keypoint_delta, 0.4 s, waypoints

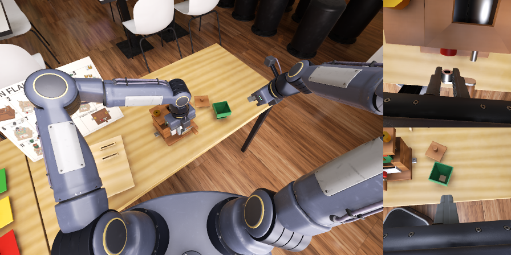R 229 512 456, -31 85 43, 80 0 59, 0. L -43 637 391, 0 100 0, 81 0 59, 18. Base. Camera 732, 0 84 54, 100 0 0

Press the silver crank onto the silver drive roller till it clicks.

R458545488470466532478466537 L517489533487500491516501512 B500500500
